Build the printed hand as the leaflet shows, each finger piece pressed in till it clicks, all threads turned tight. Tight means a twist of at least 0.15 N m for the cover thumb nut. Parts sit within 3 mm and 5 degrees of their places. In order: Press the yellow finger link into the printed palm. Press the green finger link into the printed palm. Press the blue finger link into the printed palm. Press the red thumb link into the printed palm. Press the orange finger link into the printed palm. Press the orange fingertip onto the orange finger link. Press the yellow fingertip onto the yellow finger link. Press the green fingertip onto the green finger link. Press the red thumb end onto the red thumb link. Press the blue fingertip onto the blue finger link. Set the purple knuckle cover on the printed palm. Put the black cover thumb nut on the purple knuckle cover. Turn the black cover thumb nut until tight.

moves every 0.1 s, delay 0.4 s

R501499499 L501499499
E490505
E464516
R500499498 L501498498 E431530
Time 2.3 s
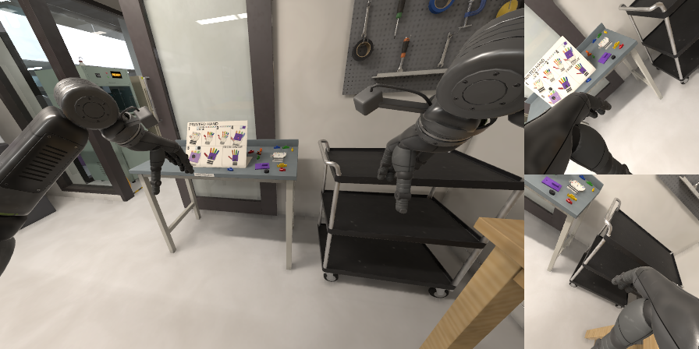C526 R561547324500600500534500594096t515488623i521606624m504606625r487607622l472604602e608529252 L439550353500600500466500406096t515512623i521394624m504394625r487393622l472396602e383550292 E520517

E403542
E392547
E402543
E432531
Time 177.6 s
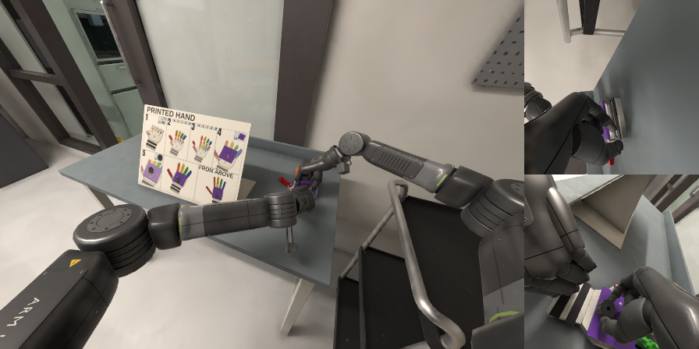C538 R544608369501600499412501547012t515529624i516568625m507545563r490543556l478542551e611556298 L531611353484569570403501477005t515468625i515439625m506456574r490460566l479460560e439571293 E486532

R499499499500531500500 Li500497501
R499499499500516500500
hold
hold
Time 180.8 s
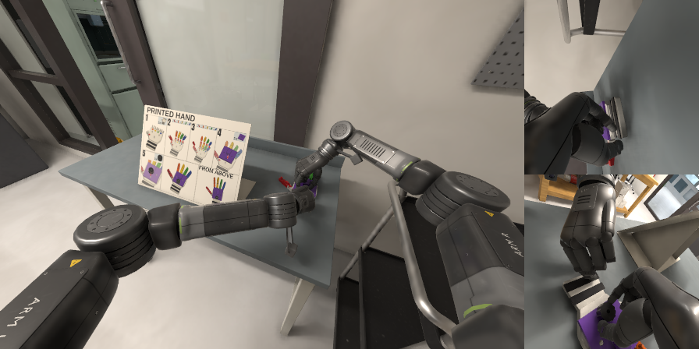C538 R543608369500600500403500477017t515523624i515566625m507543574r490540566l479539560e597560309 L531611353484569570403501477005t515468625i515438626m506456574r490460566l479460560e440571293 E486532

R500499500500541500500m500500497r500500497l501500497
R500499500500543500500i503481493m500500497r500500497l501500497
R500499500500542500500t503522494m500500497
R500499500501542500500m500500497r500500497l500500498
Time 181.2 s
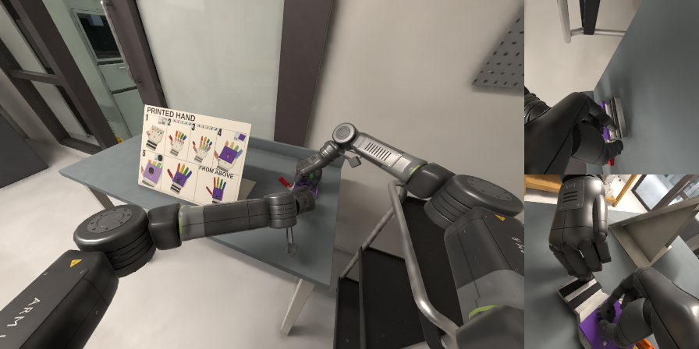C538 R543608369500600500400500497014t515524624i515564624m507544572r490540564l479539558e601561307 L531611353484569570403501477006t515468625i515438626m506456574r490460566l479460560e440571293 E486532

R500499500500540500500e509490491 Li501500500
R500499500500540500500m500500497r500501497l500501498
R500499500500541500500
R500499500500541500500m500500497l500501498 Li500501500
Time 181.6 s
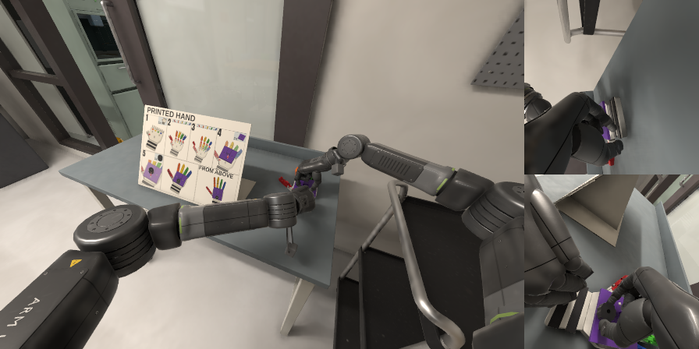C538 R543608370500600500417500555014t514525624i515564624m507544568r490540561l479539555e611558298 L531611353484569570403501477006t515468625i515438626m506456574r490460566l479460560e439571293 E486532

R500499500501528500500
Rm500501498r500501499l500501499
R500499500500502500500
hold
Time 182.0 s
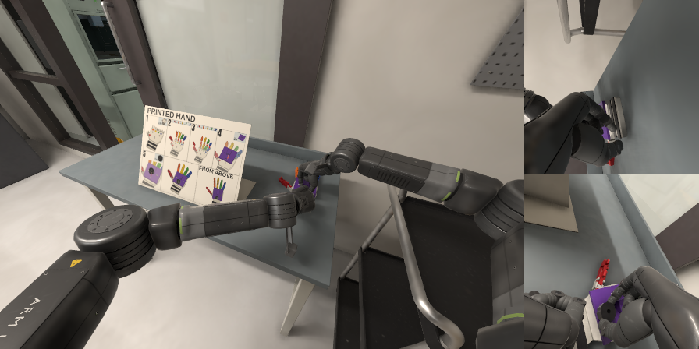C538 R543608370500600500461500592014t514525624i515564625m507544565r490541558l479540552e613555297 L531612353484569570403501477006t515468625i515438625m506456574r490460566l479460560e439572293 E486532

Rt503518495i503484495r499501499l500501500
Rt501507499i501494499r499500500l500501500
R500499499500498500500t499500500i500501500r500499500l500499500
R499499498500484500500t500499500l500499500e505495495
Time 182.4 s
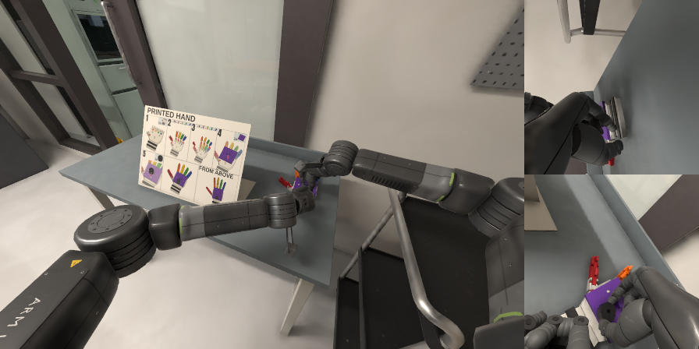C538 R543608370500600500478500598014t514525624i515564624m507545563r490542557l478541551e612555298 L531612353484569570403501477006t515468625i515438626m506456574r490460566l479460560e440572293 E486532

R499499497500469500500t500499500i500502500r501500500
R499498497500461500500t500498500i500501500
R499498498500461500500t500497500i500502500
R499498499500460500500i500502500 Li500501500
R498499499500458500500
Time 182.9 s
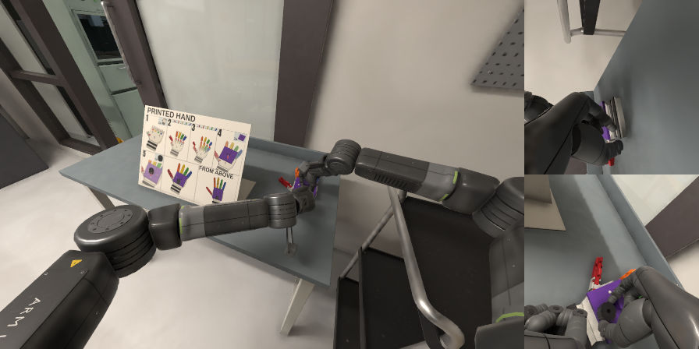C538 R543608370500600500463500593018t515523624i515566625m507545563r490541557l478541551e612554297 L531612353484569570403501477006t515468625i515438626m506456574r490460566l479460560e440572293 E486532

R498499498500456501500i500502500m500499501r500500501l501500501e484517515
R499499498500452501500i500502500m500499505r499499502l500500503
R499499498500449500500i500502500m499499506r499499506l500499503
R498498499501453500500i500502500m499500506r499499504l501499506 Li500501499
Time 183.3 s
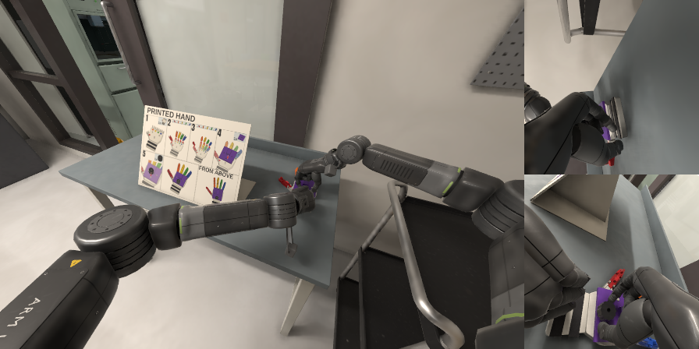C538 R543608369501600499418501558021t514521624i515569625m507545563r491541557l478541551e613555297 L531612353484569570403501477005t515468625i515438626m506456574r490460566l479460560e439572293 E486532

R498499498501472500500m500500506
R500499498500490500500m500500505r500500502l501499504
Rr500500502l500500502
Rm500500502r500500502
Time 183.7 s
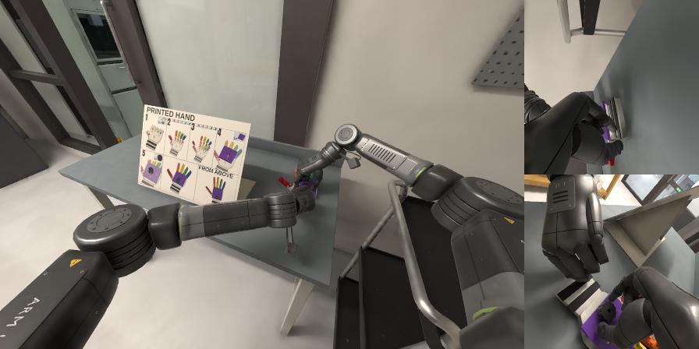C538 R543608369500600499400500491022t514521624i515572625m506543568r490540561l478540554e603561305 L531611353484569570403501477005t515468625i515439626m506456574r490460566l479460560e439571293 E486532

Rr500500502l500500501
Rr500500502
R499499500
hold
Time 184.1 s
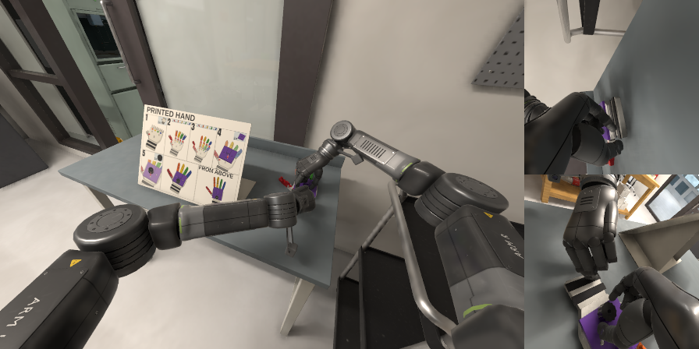C538 R543608368499600499403499475023t514520624i515573625m506543573r490540564l479539559e597561309 L531611353484569570403501477005t515468625i515438625m506456574r490460566l479460560e439571293 E486532

hold
hold
Rt501504500i500496500
Li500502501
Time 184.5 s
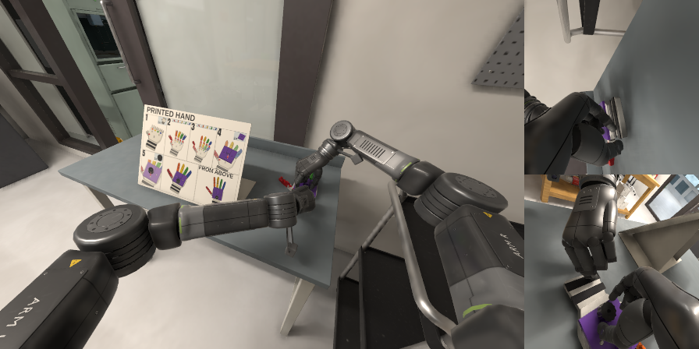C538 R543608369500600499403500475023t514520624i515573625m506543574r490540566l479539560e597561309 L531611353484569570403501477005t515468625i515438625m506456574r490460566l479460560e440571293 E486532

Rt500504500i500496500
Rt500503500i500496500
R499499500500503500500t500499500i500496500
R499500500500517500500i500496500
R500500499500534500500i500496500e529497481
R500499499501542500500i499500500 Li500500499
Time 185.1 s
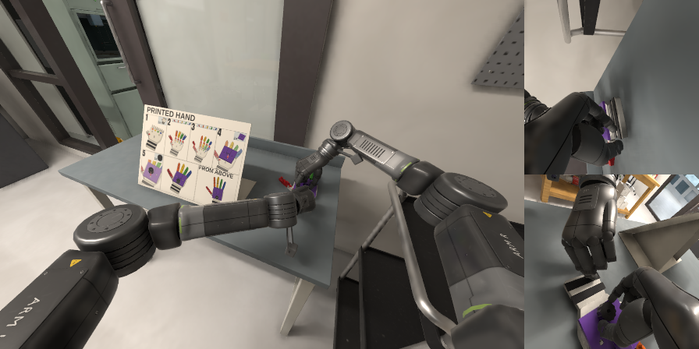C538 R543608369500600500403500475018t515524624i515569625m506543574r490540566l479539560e597561309 L531611353484569570403501477005t515468625i515439626m506456574r490460566l479460560e440571293 E486532

R500499499501543500500t501509499i501492498m500500499r500500499l500500499
R500499500500543500500t501517496i502484495m500500497r500500497l501500497
R500498500500542500500t502522494i504478492
R499498499500541500500m500500497r500500497e511490489
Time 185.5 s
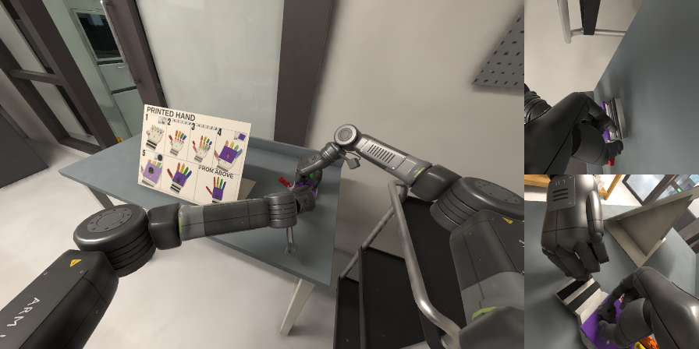C538 R543608369500600499400500507017t515523624i515566626m507543574r490540566l479539560e603561305 L531611353484569570403501477005t515468625i515439626m506456574r490460566l479460560e440571293 E486532

R499498499500541500500t502522494i504478492m500500497r500500497l501500497
R499498499501543500500i503478492m500500497
R499498499501542500500m500500497r500500497
R499498500501529501500t504521493m500500497r500501497l500500498
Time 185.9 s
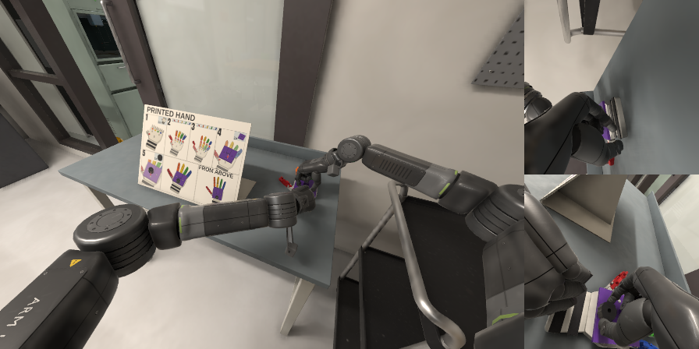C538 R543608369501600500423501564013t515526624i516565625m507543571r490540563l479539557e612558297 L531611353484569570403501477005t515468625i515438625m506456574r490460566l479460560e439571293 E486532

R499498500500513500500
Rt505522493m500500497r500501498l500501498
hold
hold
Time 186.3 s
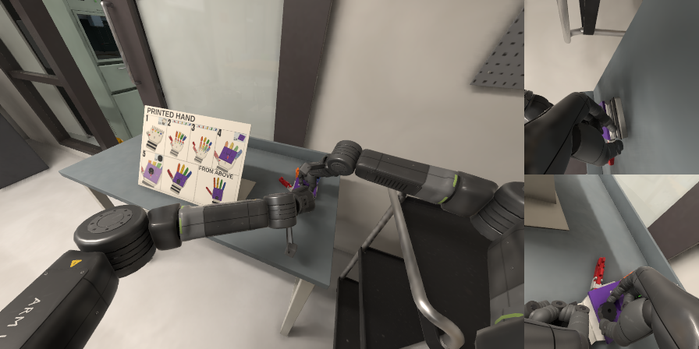C538 R543609369500600500471500596013t514526624i516564625m507543568r490540560l479539554e613556297 L531612353484569570403501477005t515468625i515439625m506456574r490460566l479460560e439572293 E486532

Rm500501498r499501499l500501499 Li500499500
hold
R499497499
Rm500501500r500502499l500501499
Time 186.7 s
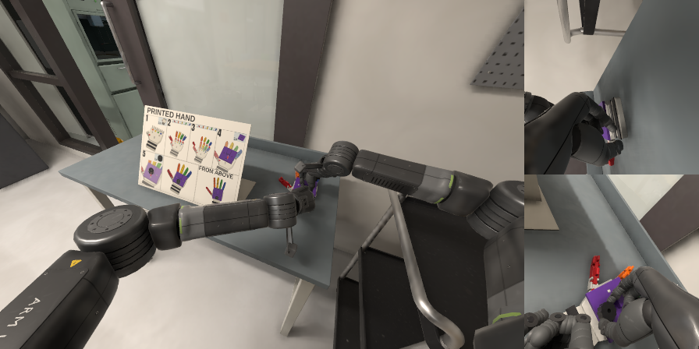C538 R543609369500600500477500597013t515526624i516564625m507543564r490541557l479540552e612556298 L531612353484569570403501477005t515468625i515439625m506456574r490460566l479460560e439571293 E486532

hold
Li500499501
hold
Rt502514497i501487496
R499498499500499500500t500502500i500498500
R499497498500493500500t500499500i500501500e502496498
R499497498500478500500t500499500i500501500
R499498498500465500500t501498500i501501500e506497494
R500499498500460500500t500498500i501502500 Li500498500
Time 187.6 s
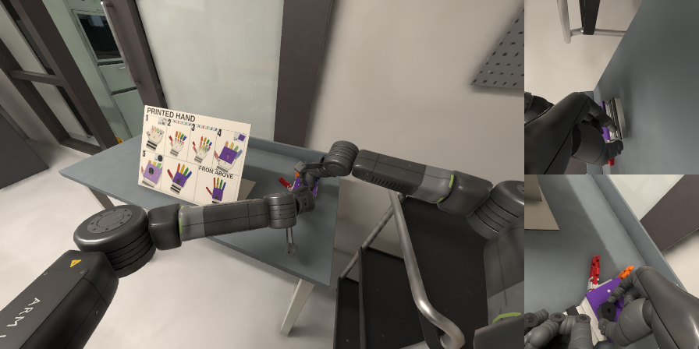C538 R543609369500600500477500597014t515526624i516564625m507545563r490543556l478542551e612556298 L531612353484569570403501477005t515468625i515439625m506456574r490460566l479460560e439571293 E486532

R500499499500460500500t500496500i500505500m500499503r500498502l500499502
R499499499500459500500t500497500i500505500m500499506r500499504l500499503
R498499499500456500500i499504500r500497504l501498506e486516513
R499499499500454500500m500500506r500499506l500499504
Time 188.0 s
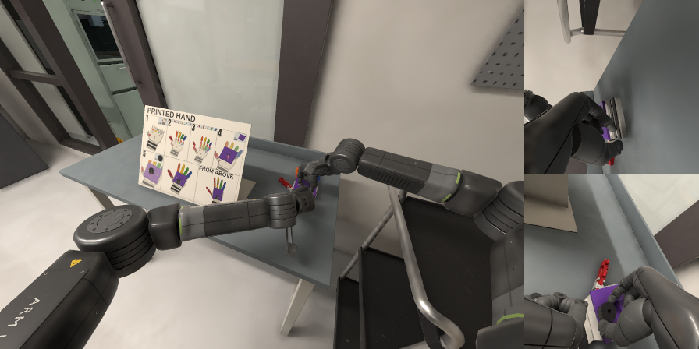C538 R543608369500600500450501587018t515524624i516567626m507545563r490543556l478542551e613555296 L531612353484569570403501477005t515468625i515439626m506456574r490460566l479460560e440571293 E486532

R499500498500451500500m500500505r500500504l500500503
R499498498500448501500m500499505r500500504l500500502
R498499498500461501500 Li500498501
Rr500500502l501500501
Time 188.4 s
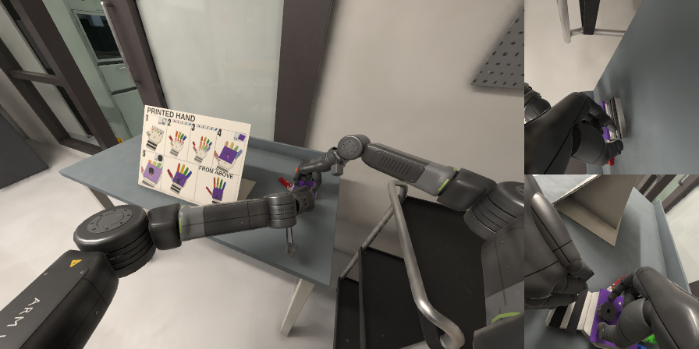C538 R543608369501600500410501544023t515520624i516573626m507544568r490541559l478540554e610558299 L530611353484569570403501477005t515468625i515439625m506456574r490460566l479460560e439571293 E486532

R500498499501497499500l501500501
R501498499r500500501
Rt500501500i500498500l500499501
R499499499500500500500t500505500i500494500
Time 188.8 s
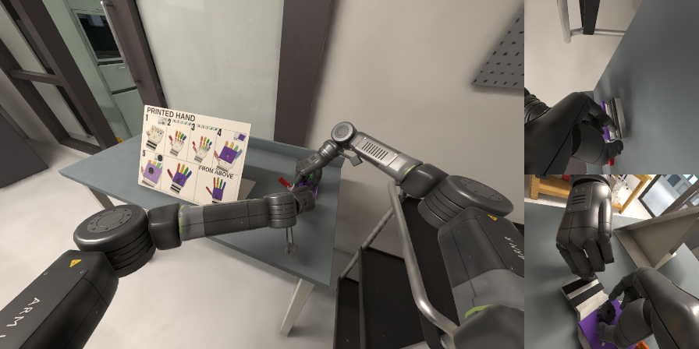C538 R542608369499600499402499478023t515520624i515573626m507543574r490540565l478540558e598562308 L531611353484569570403501477005t515468625i515439625m506456574r490460566l479460560e440571293 E486532

R499499499
Rt500505500i500494500
Rt500499500i500494500
Ri500494500
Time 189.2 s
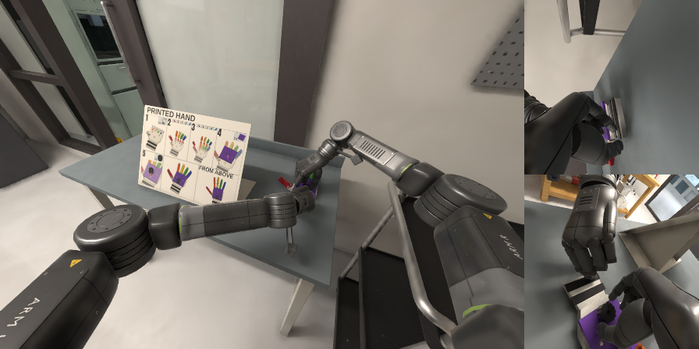C538 R543608369500600500403500475023t515520624i515573626m507543574r490540566l479540559e597562309 L531611353484569570403501477005t515468625i515439626m506456574r490460566l479460560e439571293 E486532

Rt500502500i500498500
R500500500500512500500t500511498i501490497m500501499r500500499l501500499
R500500500500530499500t502520495i503483493m500500497r500500497l501500497
R500500500500540499500t502525493i503478491e531496478
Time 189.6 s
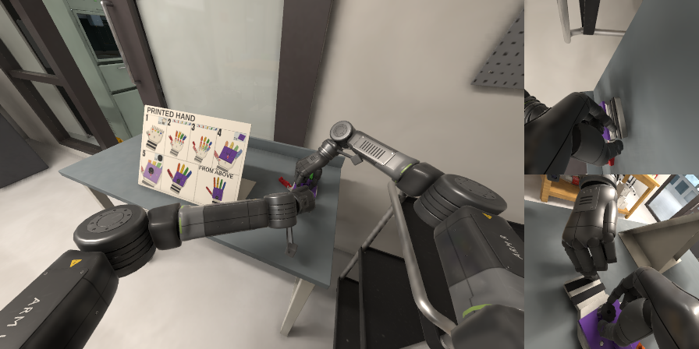C538 R543608369500600500403500475017t515523625i515566626m507543574r490540566l478539559e597562309 L531611353484569570403501477005t515468625i515439626m506456574r490460566l479460560e440571293 E486532

R500500500500543500500m500500497r500500497l501500497
R500499501500544501500i504478492m500500497r500500497l501501498
R500499501501543500500m500500497l501501498
R500499500501542500500t503523493m500500497r500500497l500500498
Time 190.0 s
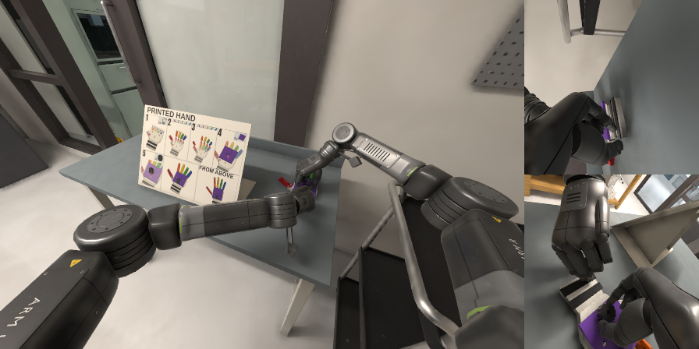C538 R543608369500600500400500495015t515524624i515563625m507544573r490540565l479539558e602562306 L531611353484569570403501477005t515468625i515438626m506456574r490460566l479460560e440571293 E486532

R500499500500542501500
R500500500500542501500m500500497r500501497l500500498e501493499
R500499500500543500500
R500499500500533500500m500500497l500501498
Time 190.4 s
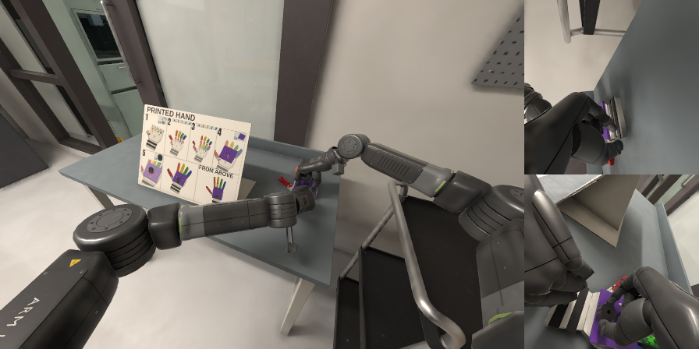C538 R543608369501600500416501555014t515525624i516563625m507543569r490540561l479540555e612559298 L531611353484569570403501477006t515468625i515438626m506456574r490460566l479460560e439571293 E486532

R500499500500516500500r499501498 Li500499500
hold
Rm500501498r500501499l500501499
Rt503522494i503479492
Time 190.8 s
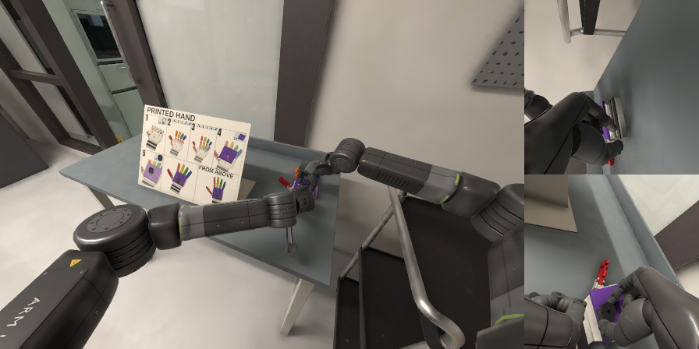C538 R543608370500600500463500593014t515525624i516564625m507544566r490541558l479540553e613557297 L531611353484569570403501477005t515468625i515438626m506456574r490460566l479460560e439571293 E486532

Rt501511498i501489497m500501500
R499499500500499500500t499500500i500500501m500499501l500499501
R499499499500489500500t500499500i500501500r499500500
R500499497500473500500t500499500i500502500e507496493 Li501500500
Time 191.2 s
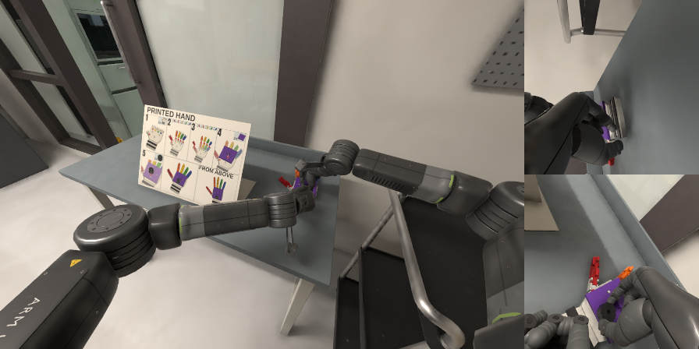C538 R543608370500600500477500597014t515525624i516563625m507544563r490542556l478541551e612557298 L531611353484569570403501477006t515468625i515438625m506456574r490460566l479460560e440571293 E486532

R500499497500463500500t500499499i500502499
R499498498501460500500t500497500i501502500
R498498498501460500500t500496500i500506500m500500504r501498503l500500502
R499498499500459500500t500498500m500500506r500499506l501499503
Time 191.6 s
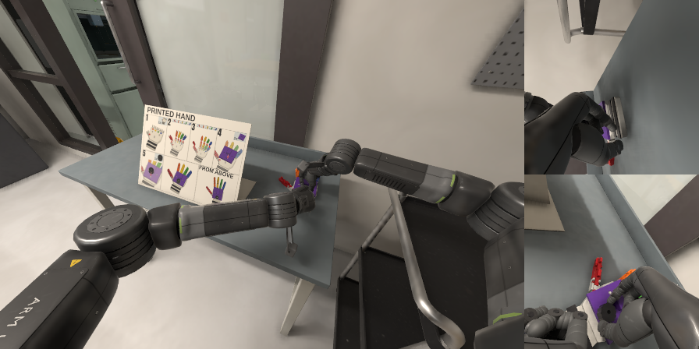C538 R543608370500600499466501594017t515523625i515566626m507544564r490542556l478540552e612557297 L531611353484569570403501477006t515468625i515438625m506456574r490460566l479460560e440571293 E486532

R499498499500456500500m499500506r500500505l501498504e484515514
R499499498500454500500m499500506r500500503l501499505
R499500498500452500500r500500502
R498499498500451500500r500500502l500501503
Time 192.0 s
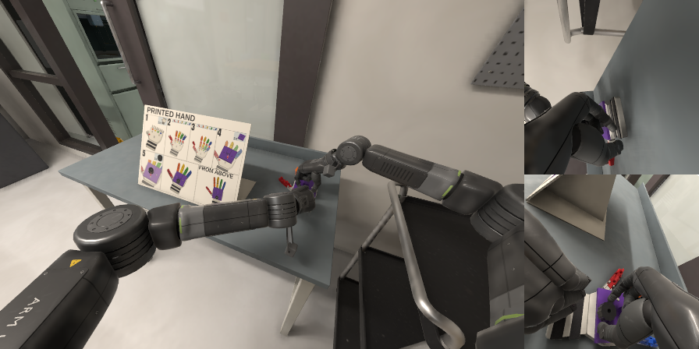C538 R543608369500600500420500560022t515520624i516571626m507543566r490540558l478540553e613557296 L531611353484569570403501477005t515468625i515438625m506456574r490460566l479460560e439571293 E486532

R498499498500466501500m500500502r500500502l500500502
R499498499r500500502
R501498499501497499500r500500502
Li500501500
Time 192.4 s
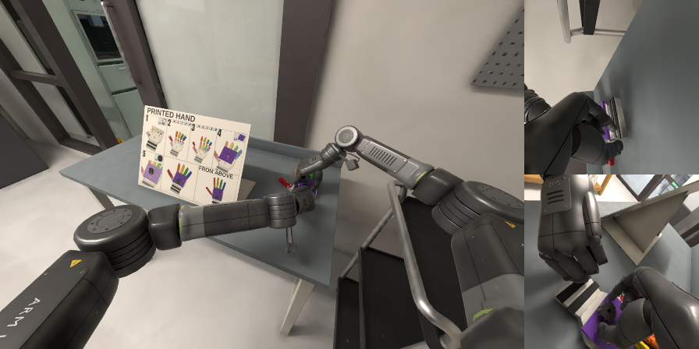C538 R543608369500600500400500496023t515520624i515574626m506543573r490540563l479539558e604563304 L530612353484569570403501477005t515468625i516438625m506456574r490460566l479460560e439571293 E486532

hold
hold
hold
R500500499
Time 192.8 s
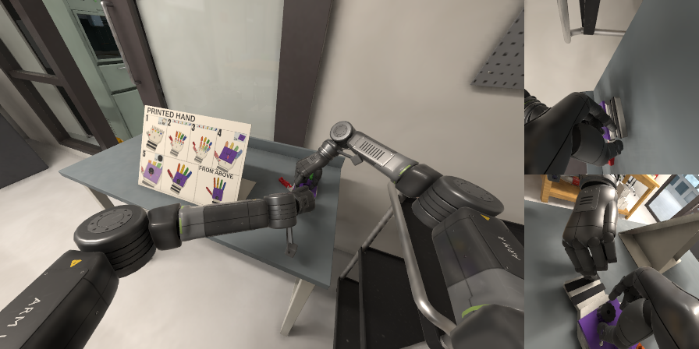C538 R543608369500600500403500475023t515520624i515574626m506543574r490541565l478539560e597563309 L531612353484569570403501477005t515468625i515438625m506456574r490460566l479460560e439571293 E486532

hold
R500500499
hold
hold
Rt500501500i499497499
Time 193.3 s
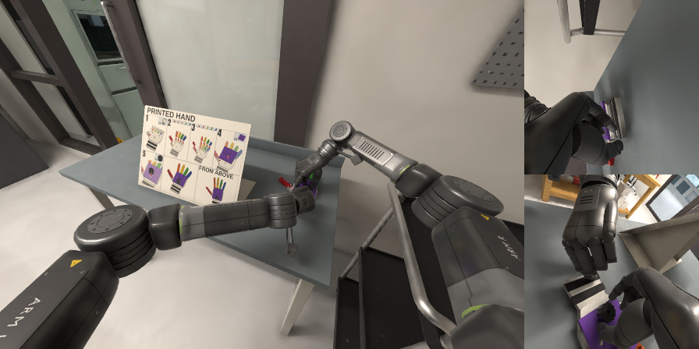C538 R543608369500600500403500475023t515520624i515574626m506543574r490541566l478539560e597563309 L531612353484569570403501477005t515468625i515438625m506456574r490460566l479460560e440571293 E486532

Rt500504500i499494499
hold
R499499499500501500500t500504500i500496500
Rt500503500i500496500
R500499499500502500500t500499500
R499499500500517500500t500498500i500496500
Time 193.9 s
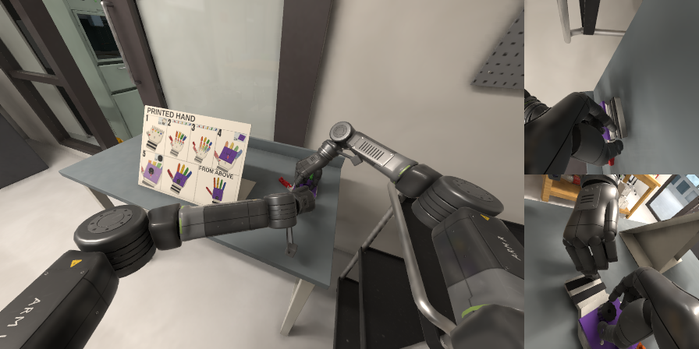C538 R543608369500600500403500475020t515522624i515570625m506543574r490541566l478539560e597563309 L531612353484569570403501477005t515468625i515438625m506456574r490460566l479460560e440571293 E486532

R499499500500534500500t500501500i501500500
R500499499500541500500t501510498i501492498m500501499r500500499l501500499e532496477
R500499499500543500500t502518496i503484495m500500497r500500497l501500497
R499499500500543500500t502522494i503479493
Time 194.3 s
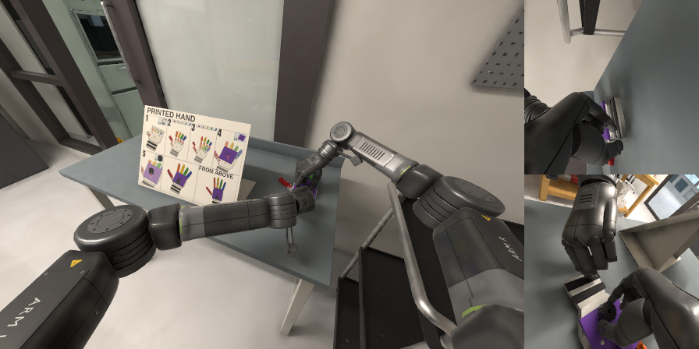C538 R543609369500600500402500479017t515523624i515567625m506543574r490541566l478539560e597563309 L531612353484569570403501477005t515468625i515438625m506456574r490460566l479460560e440571293 E486532

R499499500501544500500m500500497r500500497l501500497
R499498499501543501500t503522494i503479493m500500497r500500497l501501497
R499498499500541501500m500500497
R499499499500542500500m500500497r500500497l500500498
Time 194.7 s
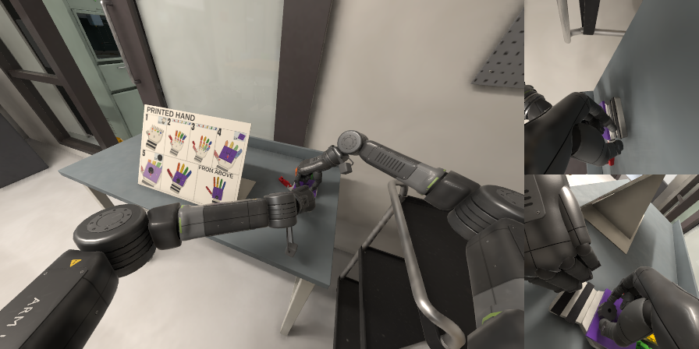C538 R543608369501600499407501538014t514526624i516565625m506543572r490541564l479539558e608562300 L531611353484569570403501477005t515468625i515438625m506456574r490460566l479460560e439571293 E486532

R499499500500542500500m500500497l500500498e494496506
R499499500500528500500m500500497r500501497l500500498
hold
Rt505522493m500500497r500501498l500501499
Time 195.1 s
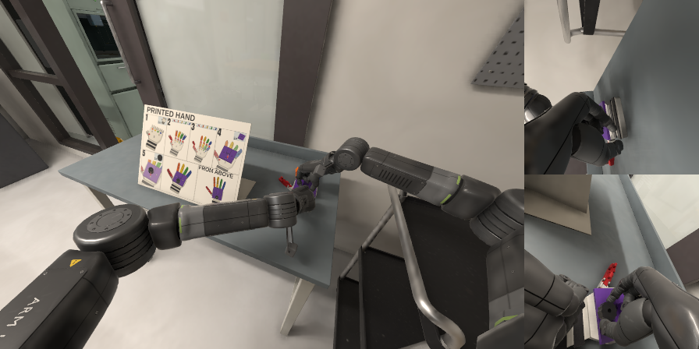C538 R543608369500600500447500584013t513527624i517565625m506543569r490540561l479540555e614559296 L531611353484569570403501477005t515468625i515439625m506456574r490460566l479460560e439571293 E486532

hold
Rt505518495i501483494m500501499r500501499 Li500500501
Rt501507498i500493498m500500501
R499499499500498500500t499500500i500501500r500500501l500499501
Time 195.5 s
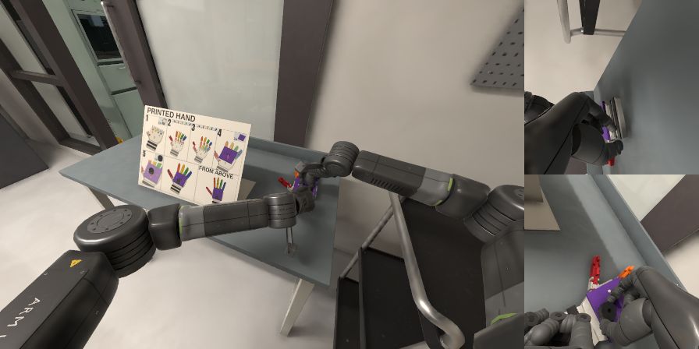C538 R543609369500600500476500597013t513526624i517565625m506543565r490541558l479540552e612559298 L531612353484569570403501477005t515468625i515439625m506456574r490460566l479460560e439571293 E486532

R499499499500484500500t499499500i501501500r500499501e504496496
R499498498500468500500t499499500i501502500
R500498499500460500500t500498500i501502500 Li500499500
R500498499500458500500t500495500i500504500m500500502r500500501
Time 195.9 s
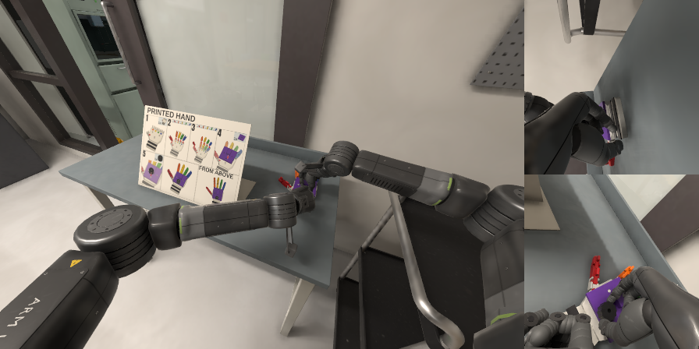C538 R543609370500600500476500597014t514526624i517565625m506544564r490542557l479540552e612559298 L531611353484569570403501477005t515468625i515439626m506456574r490460566l479460560e439571293 E486532

R499498500500458500500t501496500i499505500m500500505r500499504l501499502
R499499499500457500500t501498500i498504500m500500506l501500505 Li500498500
R499499499501454501500m500500506r500499503e480517518
R499499498501451501500m500500504r500500502 Li500498500
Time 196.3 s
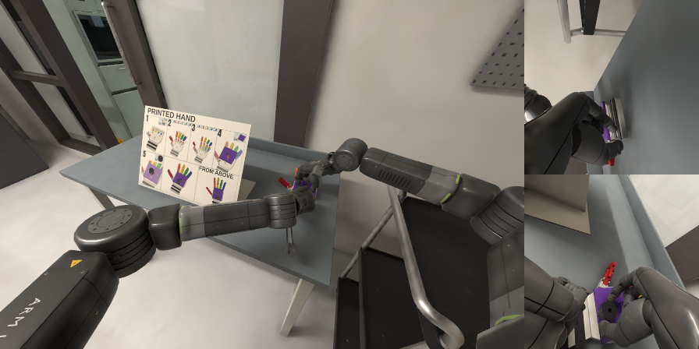C538 R543609369500600499435501576018t514524624i518569625m506543565r490541558l478539553e613558296 L531612353484569570403501477005t515468625i515439626m506456574r490460566l479460560e439572293 E486532

R499500498500448500500i499500500m500500503r500500502l500500502 Li500498500
R498498498500458500500r500500502l500500502
R498498498500479500500r500500502 Li500498500
hold
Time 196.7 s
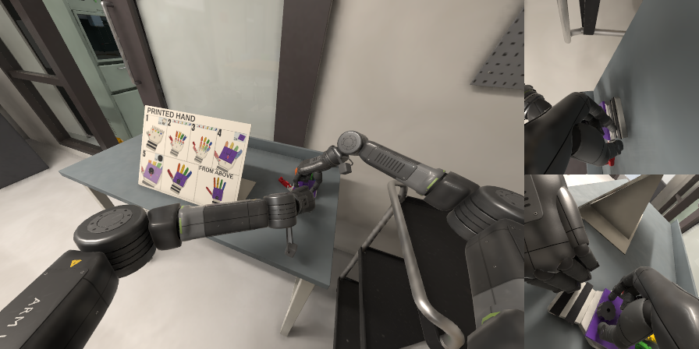C538 R543608369500600500403500523023t514521624i516573625m506543572r491540562l479539557e608562300 L531611353484569570403501477005t515468625i515439626m506456574r490460566l479460560e439571293 E486532

Rr499500502
hold
hold
R499499500t501502500i500497500
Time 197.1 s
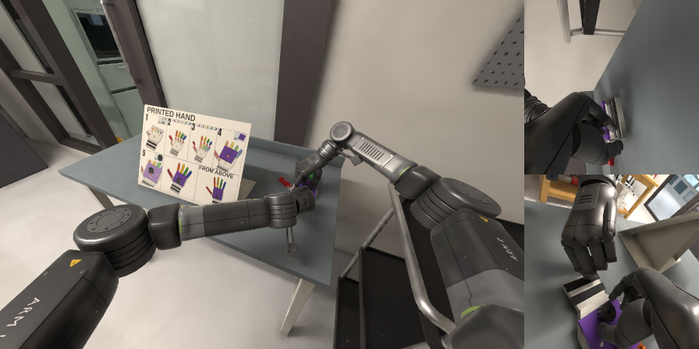C538 R543608368499600499403499475023t514521624i515573625m506543574r491540565l479539559e597564309 L531611353484569570403501477006t515468625i515438625m506456574r490460566l479460560e440571293 E486532

R499499501500499499500t501505500i500495500
Ri500495500 Li500499501
R499498500501500500500t500504500i500495500
R499498499t500499500i500495500
Ri500495500
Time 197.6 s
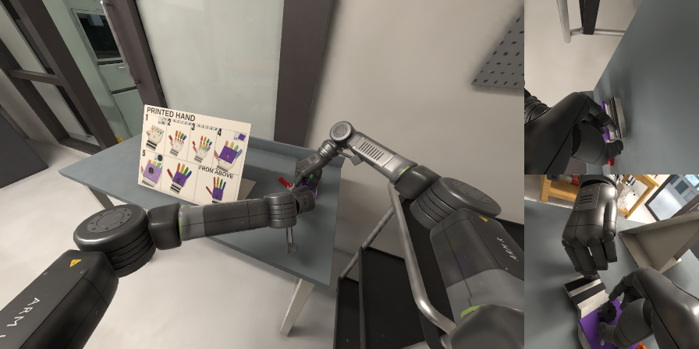C538 R543608369500600500403500476022t515521624i515573625m506543574r490540566l479539559e596564309 L531611353484569570403501477006t515468625i515438625m506456574r490460566l479460560e440571293 E486532

Rt500501500i500498500
R500499499500503500500t500511498i501491497m500500499r500501499l500500499
R500500499500518500500t501519495i502483494m500500497r500500497l500500497
R500500500500534500500t502524493i503478492e528499481
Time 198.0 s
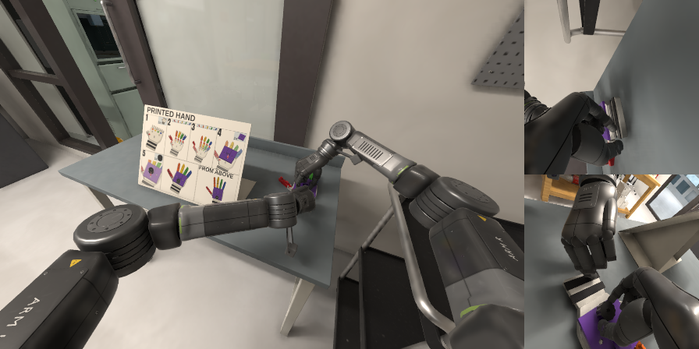C538 R543608369500600500403500475016t515524624i515567626m506543574r490540566l479539559e596564309 L531611353484569570403501477005t515468625i515438626m506456574r490460566l479460560e440571293 E486532

R500499500500541500500t503519495i503482494m500500497r500500497l501501497
R500499499500543500500t503521494i503480493m500500497r500500497l501501498 Li500499500
R500499499500543500500t504522494m500500497l501501498
R500499499500543500500t503520495i503482494m500500497r500500497l500500498
